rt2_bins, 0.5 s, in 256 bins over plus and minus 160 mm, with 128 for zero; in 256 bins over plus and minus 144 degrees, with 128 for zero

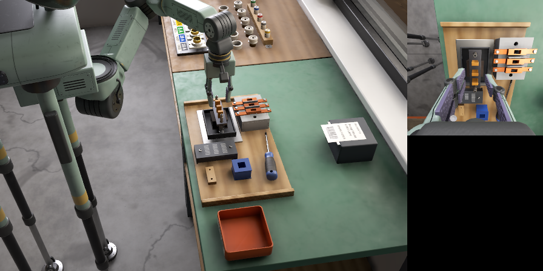R 576 -60 131, 0 0 -100, 99 -15 0, 42. Base. Camera 219 -1094 1012, 20 69 -69, 96 -30 -1

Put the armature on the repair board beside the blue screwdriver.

0 128 128 96 128 128 128 166 128 128 128
